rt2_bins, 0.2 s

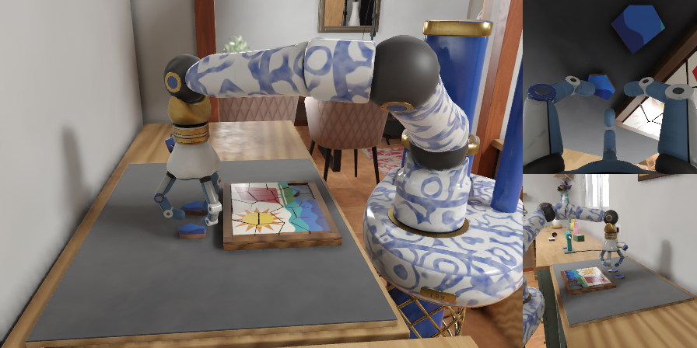R 342 -382 41, -2 1 -100, -47 88 2, 45, tips 0 -31 133, 26 15 133, -27 15 132. Base. Camera 941 0 407, -85 -37 -37, -39 92 0

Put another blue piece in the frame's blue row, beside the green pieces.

0 135 121 124 128 128 118 173 128 128 128 128 128 128 128 128 128 128 128 128
